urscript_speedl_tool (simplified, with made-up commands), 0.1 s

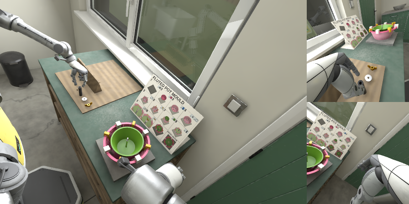R 135 534 172, 0 100 0, 79 0 62, 104, tips 9 -10 133, 25 112 135, 6 113 135, -11 113 131. L -326 759 821, -2 94 -34, -100 0 5, 18, tips 15 -27 134, 17 -74 136, 7 -47 81, -11 -43 72. Base. Camera 867, 15 70 70, 98 -22 0

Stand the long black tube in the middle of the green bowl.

right: speedl(in_tool([0.000, 0.000, 0.000, 0.00, 0.00, 0.00]), a=5)
right: rq_move(0)
right: set_thumb([0.000, 0.000, 0.000])
right: set_index([0.000, 0.000, 0.000])
right: set_middle([0.000, 0.000, 0.000])
right: set_ring([0.000, 0.000, 0.000])
left: speedl(in_tool([-0.008, -0.003, 0.031, 0.00, 0.00, 0.00]), a=5)
left: rq_move(212)
left: set_thumb([0.000, 0.000, 0.000])
left: set_index([0.000, 0.000, 0.000])
left: set_middle([0.000, 0.000, 0.000])
left: set_ring([0.000, 0.000, 0.000])
set_base([0.000, 0.000, 0.00])
